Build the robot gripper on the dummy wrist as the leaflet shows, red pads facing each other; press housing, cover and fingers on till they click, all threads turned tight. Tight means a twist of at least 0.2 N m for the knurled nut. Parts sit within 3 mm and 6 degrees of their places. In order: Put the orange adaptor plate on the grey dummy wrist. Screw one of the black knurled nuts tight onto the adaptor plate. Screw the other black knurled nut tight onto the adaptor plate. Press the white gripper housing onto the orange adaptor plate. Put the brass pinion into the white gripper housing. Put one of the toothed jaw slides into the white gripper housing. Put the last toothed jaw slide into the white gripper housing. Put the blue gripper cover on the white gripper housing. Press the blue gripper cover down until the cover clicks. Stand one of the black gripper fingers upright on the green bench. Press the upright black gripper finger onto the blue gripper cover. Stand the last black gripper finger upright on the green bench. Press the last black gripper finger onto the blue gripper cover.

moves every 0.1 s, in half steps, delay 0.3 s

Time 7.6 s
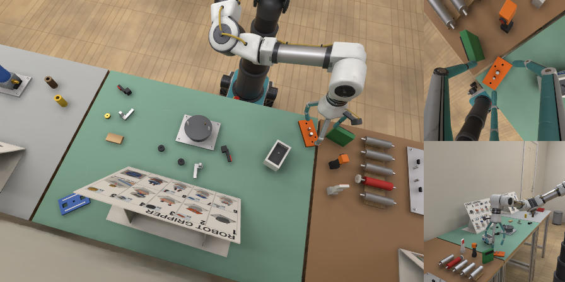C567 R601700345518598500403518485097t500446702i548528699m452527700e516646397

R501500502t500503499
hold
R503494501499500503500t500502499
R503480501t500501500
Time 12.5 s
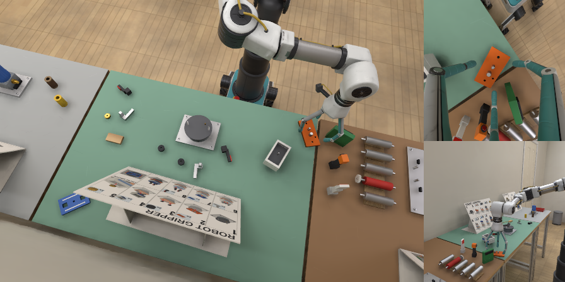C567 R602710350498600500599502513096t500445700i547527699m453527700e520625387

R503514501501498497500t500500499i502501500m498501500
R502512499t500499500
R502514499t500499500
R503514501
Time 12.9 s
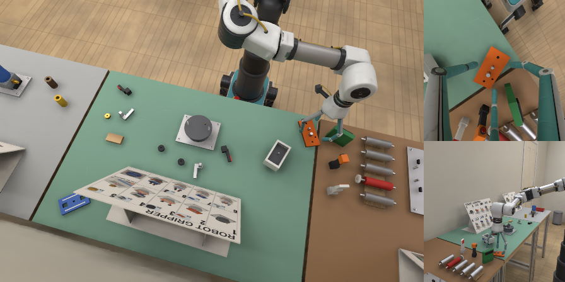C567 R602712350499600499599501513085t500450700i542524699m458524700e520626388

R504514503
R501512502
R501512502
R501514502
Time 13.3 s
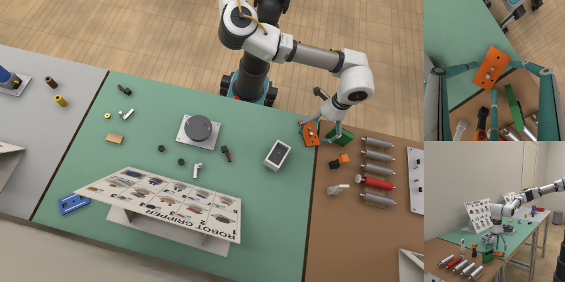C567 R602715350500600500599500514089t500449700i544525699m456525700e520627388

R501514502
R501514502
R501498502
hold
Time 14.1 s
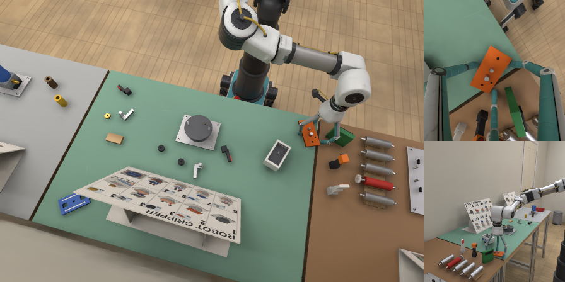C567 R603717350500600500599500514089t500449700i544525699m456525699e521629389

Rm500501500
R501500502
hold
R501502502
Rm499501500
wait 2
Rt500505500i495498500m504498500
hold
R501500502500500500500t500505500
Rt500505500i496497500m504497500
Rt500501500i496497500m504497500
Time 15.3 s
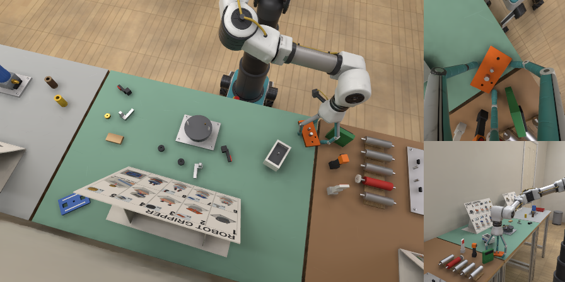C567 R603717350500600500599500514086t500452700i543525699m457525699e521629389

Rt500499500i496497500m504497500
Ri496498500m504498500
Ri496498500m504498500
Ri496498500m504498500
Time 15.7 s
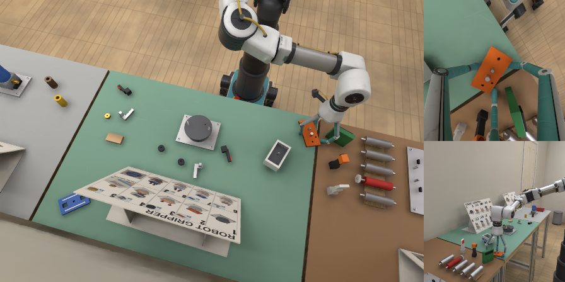C567 R603717350500600500599500514077t500454700i538522699m461522699e520629389

Ri496497500m504498500
Ri496497500m504498500
Ri496497500m504498500
Ri496497500m500499500
Ri496497500m499500500
Rt500504499i496497499m505497499
Rt500509499i491494498m511494498
Rt500512498i486491497m515491497
Rt500512499m511491498
Rt500515498i491490498m507490499
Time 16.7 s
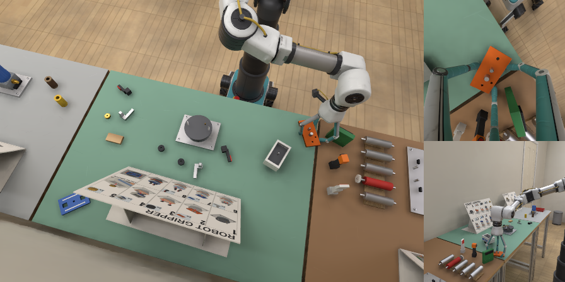C567 R603717350500600500599500514068t500454699i532520699m468520699e521629389

Rt500514499i495490499m505490499
Ri496489499m504489499
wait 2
R500486500t500514498i497489498m503489498
R496472502
R486448502500496500500
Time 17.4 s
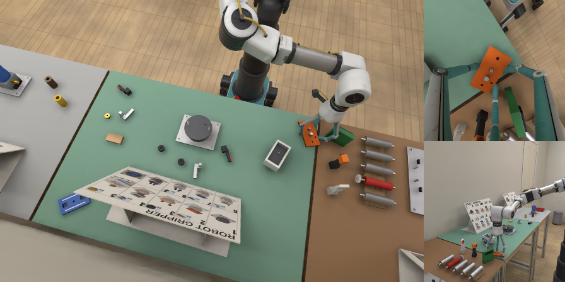C567 R603717350500600500599500514060t500454699i526518699m473518699e521629389

R467428505500490500500i498489499m502489499
R434418505500480500500
R402418504500470500500
R372428505500462500500e370452497
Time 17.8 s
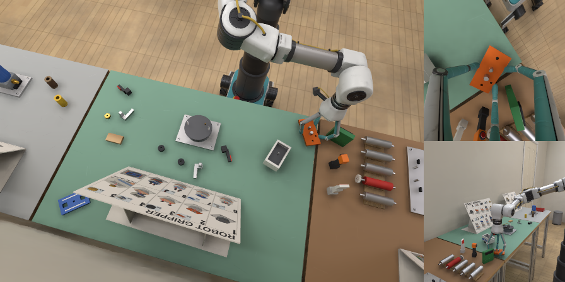C567 R601711350500600500599500515061t500454699i526517698m473518699e517626388

R355436507500456500500
R347446508501452502500
R342456508501450502500
R341464509503450501500
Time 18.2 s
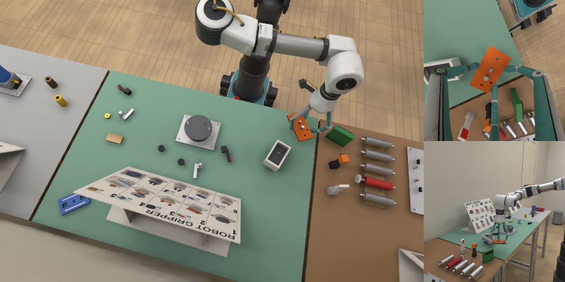C567 R582699350501600499594500534061t500453699i526517699m473517699e497619387

R340468507503450501500
R340474507501452502500
R340478507501450502500e376466565
R340482507501450502500e385468570
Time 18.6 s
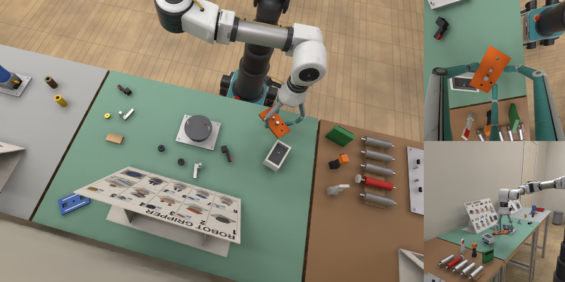C567 R556693351501600500581500559061t500453699i526517699m473517699e473613393

R340486507501450502500e392470575
R342492506501450502500e401476580
R344496507501452502500e409480583
R355504507501454502500e422486579
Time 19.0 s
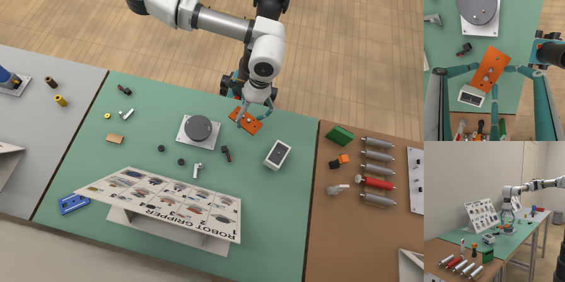C567 R529690352501600500561500579061t500453699i526517699m473517699e453608404

R368508507501460502500e438492569
R392514505499466503500i499489498m501489498e452498558
R415518503499472503500e463502548
R444520502499480503500e476504533
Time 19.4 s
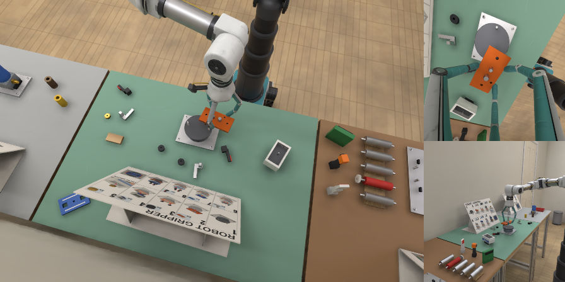C567 R504691352500600500538500593061t500453699i526517699m473517699e440606417

R466520503
R486514502
R495506503500498500500
R501500502
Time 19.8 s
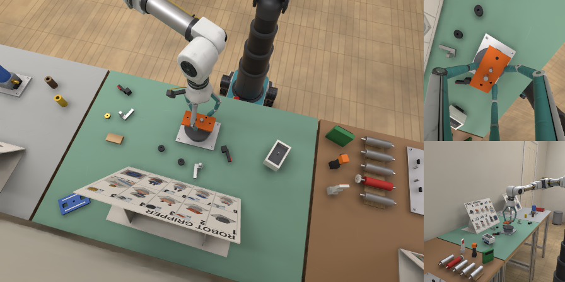C567 R492694353500600500525500597061t500453699i526516698m472517699e435606423

hold
hold
hold
hold
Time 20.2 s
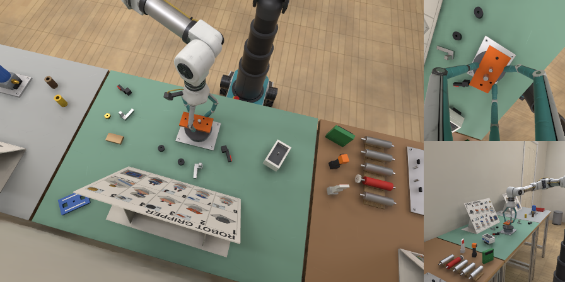C567 R491696353500600500525500597061t500453699i526516698m472517699e435606424

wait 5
R503496501
hold
hold
hold
R505500502
R507504501
R510508502500502500500
R508508503
R508508503
R505508502499500498500
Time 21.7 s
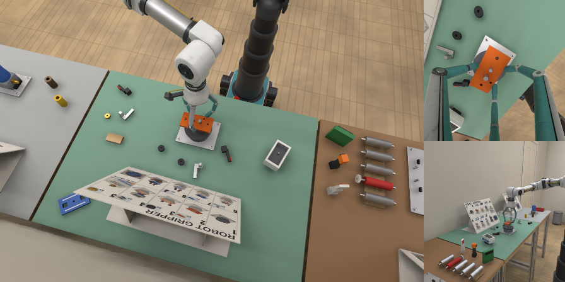C567 R491696353500600500525500597061t500453699i526516698m472517699e435607423

R505510502
R503510501
R503510501
R503510501
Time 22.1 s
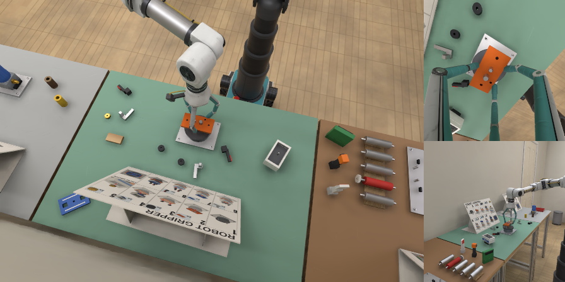C567 R492698353500600500525500597061t500453699i526516698m472517699e435608423

R503510501
R504510503
R503510501
R503510501
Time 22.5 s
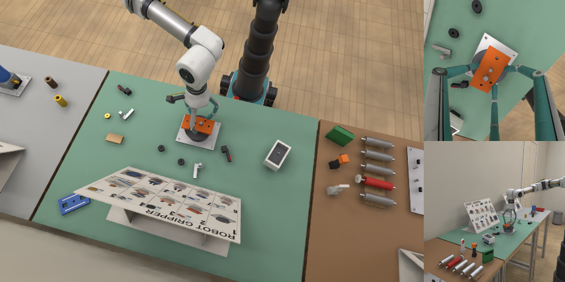C567 R492701353501600500525500597061t500453699i526516698m472517699e435609423

R503510501
R503510501
R503510501
R503510501
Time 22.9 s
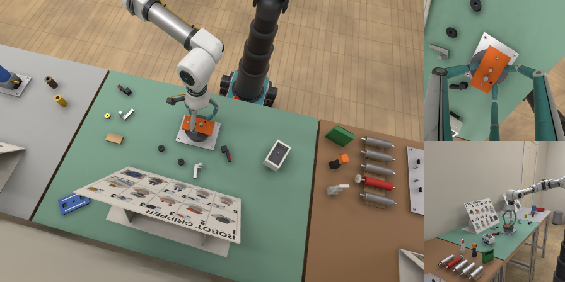C567 R492703353501600500525500597061t500453699i526516698m472517699e436611423

R504510503
R503496501
hold
R503496501
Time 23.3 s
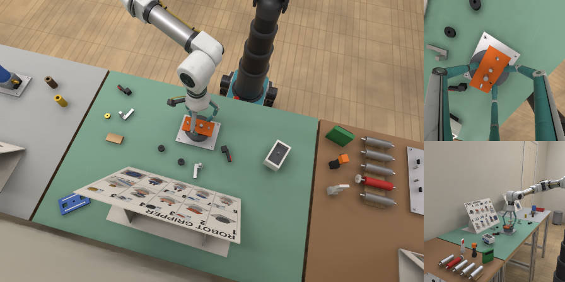C567 R492705353501600500525500597061t500453699i526517698m472517699e436612423

hold
hold
hold
Rt500513498i498493499m501493499
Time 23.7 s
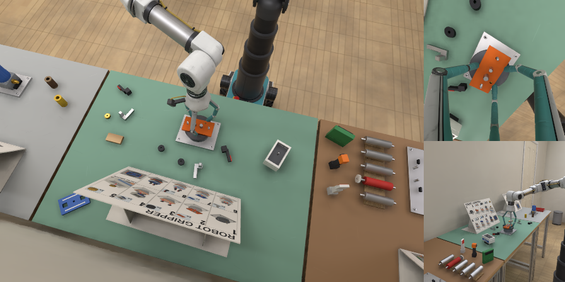C567 R492705353501600500525500597061t500453699i526516698m472517698e436611423

Rt500505500i499497500m500497500
Rt500499500i501500500m499500500
Rt500499500i501500500m499500500
Rt500498500i502501500m498501500
R503498501t500498500i503501500m497501500
Rt500495500i507503500m493503500
Rt500492500i515507500m485507500
Rt500495500i514507501m487507501
Rt500499500
Rt500503500
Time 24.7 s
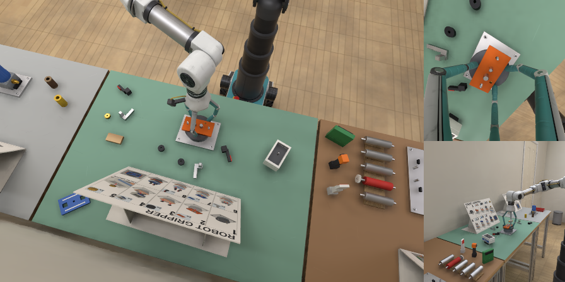C567 R492705353501600500525500597073t500447699i532520698m467520699e436611423

Rt500504500
Rt500504500i501500500
hold
hold
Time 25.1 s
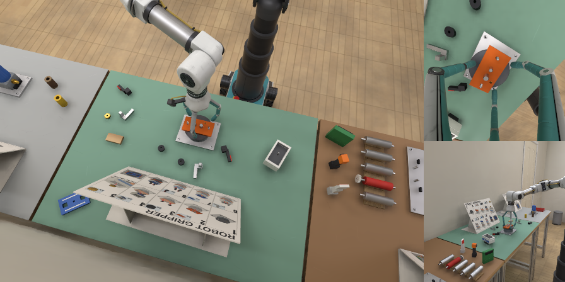C567 R492705353501600500525500597091t500445699i543526699m456526700e436611423

hold
R501486502t500505500i496497500m504497500
R501472502t500511500i491494500m509494500
R499450494500498500500t500512500i490494500m510494500
R495438485501496502500t500498500i490494500m510494500
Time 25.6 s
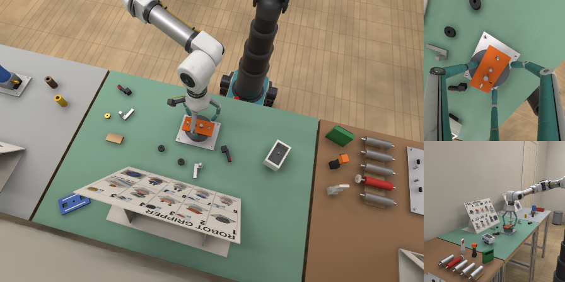C567 R492705353501600500525500597088t500449699i544525699m457525700e436611423

R481446456501488502500i490494500m511494500
R467468425501480502500i490494500m510494500
R452498394500472500500t500510499i498499499m503499499
R445518378500468500500t500503500i499500500m501499500e551504440
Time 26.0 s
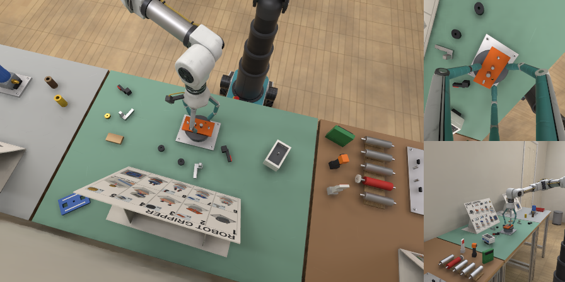C567 R491696350501600500523500597066t500453699i531517699m470517700e436608422

R446538382498468501500t500506500i498499500m502499500e559514437
R452548394498470501500t500506501
R462556419496476502500t500512500m502499500
R473556442496484502500t500512500
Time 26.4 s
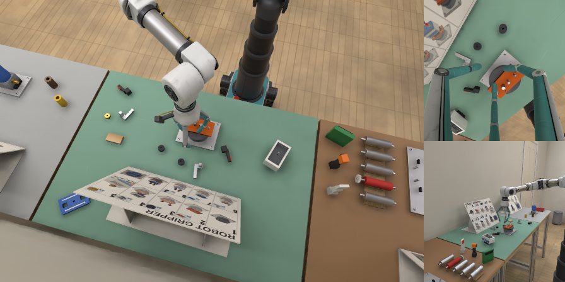C567 R482698332501600501507499600056t500457699i526515699m474515699e444608413

R485548467496490502500t500502499i496498499m503498499
R494536483t500504499i490495498m509495498
R497520495t500500501i500501500m500500501
R502510499t500506499i498499499m503498499
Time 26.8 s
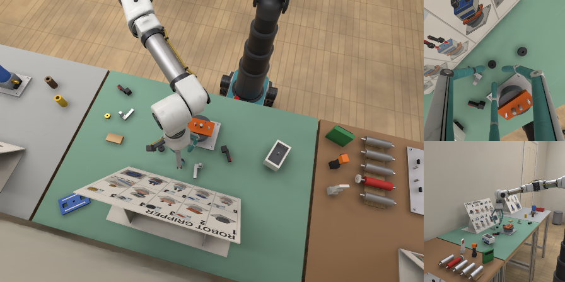C567 R477707320501600501495499600043t500470699i523513699m477513699e452612406

R503502501t500502501i506503502m494503501
hold
Ri504502501
hold
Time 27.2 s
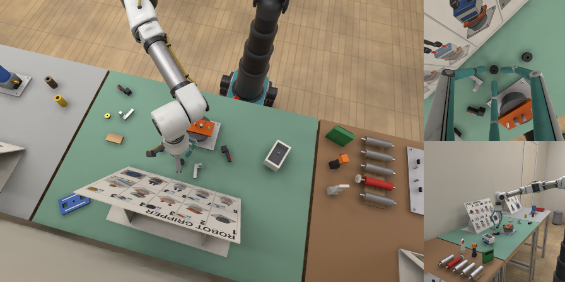C567 R476710319501600500494500600036t500473699i520512698m481511698e453614406

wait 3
R500504500501500502500t500505500i496498500m504498500
R499510498t500505499i495497499m505497499
R499522498t500502499i499499500m501500500
R499528498t500502500i499499500m502499500
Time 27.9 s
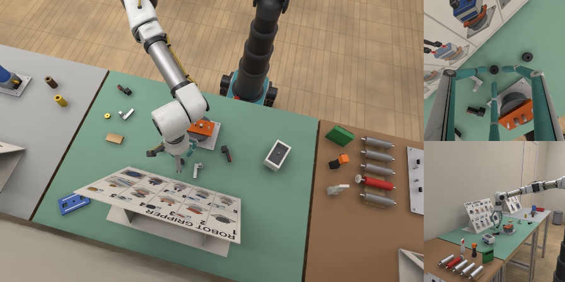C567 R476711319500600500494500600041t500473700i523514699m477513699e453614406

R500526500t500507498i493496498m507496498
R500520500t500501500i498499500m502499500
Ri501501501m499501501
R503504501
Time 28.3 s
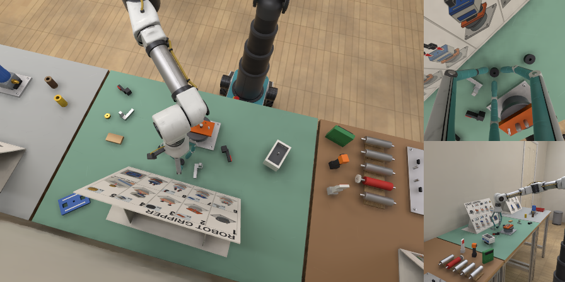C567 R476715319500600500494500600030t500479699i519511699m481511699e455617405

Ri502501501
hold
hold
Rt500502501i497498500m503498500
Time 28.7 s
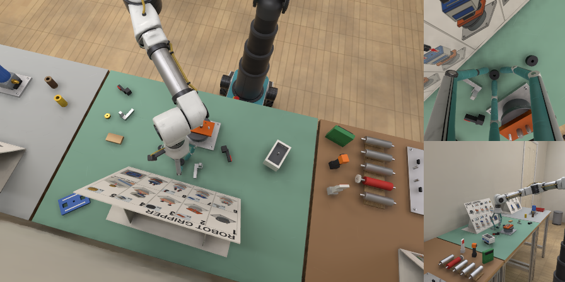C567 R476717318500600500494500600032t500478699i520512700m481511700e455618405

Rt500504501i495497500m505497500
Rt500504500i495497500
Rt500506500i495497500m505497500
Rt500506500i495497500m505497500
Rt500501500i498499500m501499500
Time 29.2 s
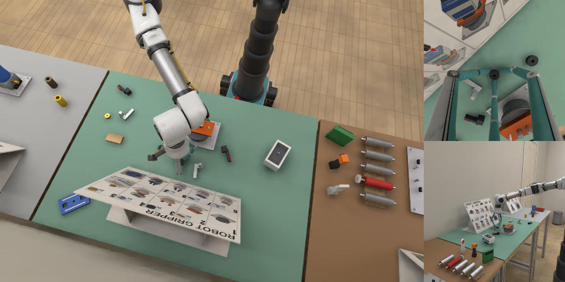C567 R476717318500600500494500600024t500481700i516509700m485509700e455618405

Rt500505498i492496497m507496497
Rt500509496i487492494m513492494
Rt500513495i483490493m517490493
Rm517491493
Rm516492494
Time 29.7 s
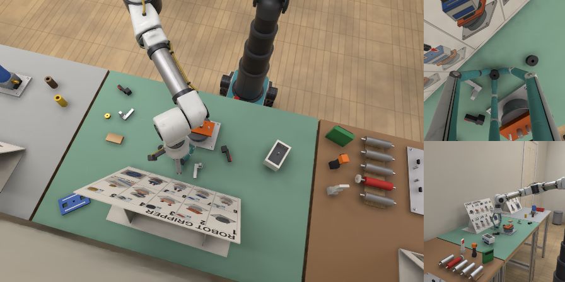C567 R476717318500600500494500600020t500483700i514508700m486508700e455618405

hold
hold
R503486501
R502472504t500511497m517493494
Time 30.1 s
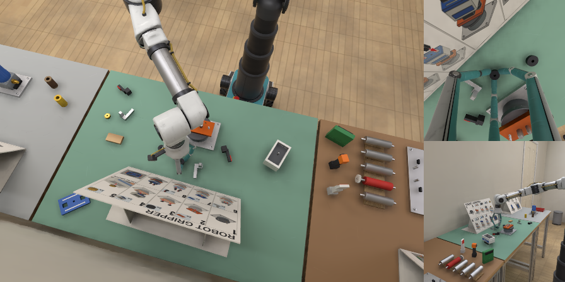C567 R476717318500600500494500600019t500485699i514508700m486507699e455618405

R504450509500498500500
R504434518500494500500e473464513
R509424538500488500500e458456524
R511422557500482500500
R517426583500474500500
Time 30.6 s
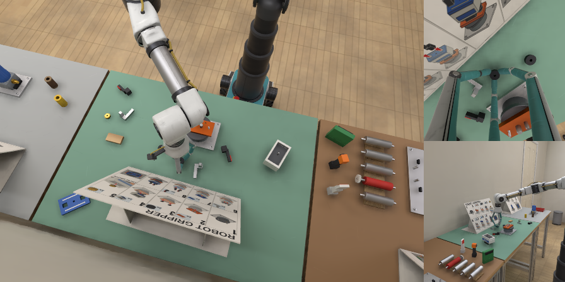C567 R476712319500600500494500600019t500485699i514508700m487508699e453614406

R519434602502468499500
R522448611502464499500
R522462611502464499500
R520480599502468499500
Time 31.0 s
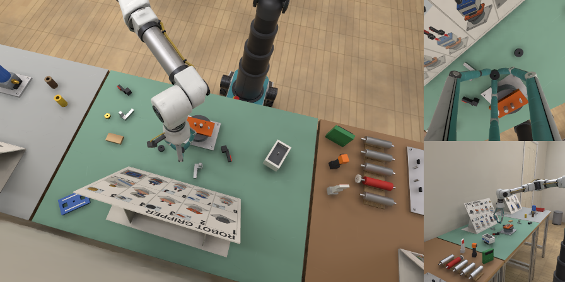C567 R478700328500600499483501599019t500485699i514508700m487508699e442607414

R519494582502474499500e465492548
R514506558503482501500
R510510535503488501500
R506508517
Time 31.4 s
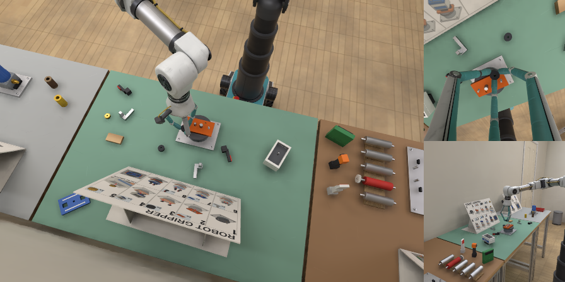C567 R480694346500600499464501593019t500485699i514508700m487508699e434605425

R503504507
Ri484490493m517494494
hold
hold
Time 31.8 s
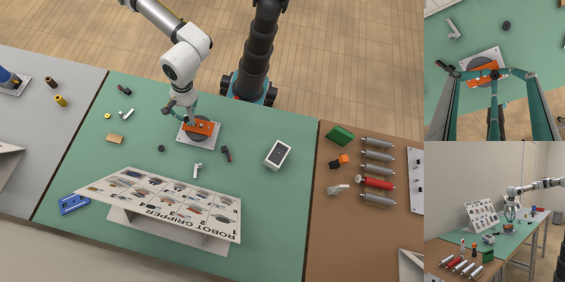C567 R482696352499600500458500591019t500485699i514508700m487508699e432605427

hold
hold
hold
hold
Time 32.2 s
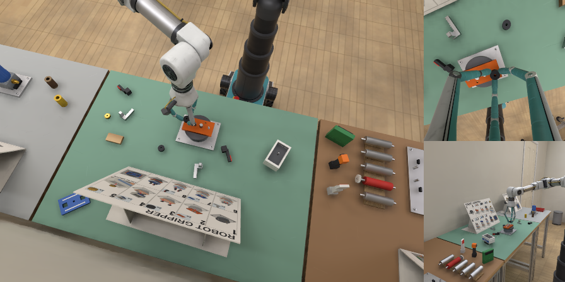C567 R482696352500600500458499591019t500485699i515508700m487509699e432605427

R503498501
R504502500
R505506502
R505508502
R504510503
R503510501t500510497i482491493m516492494
R503512501
R503510501
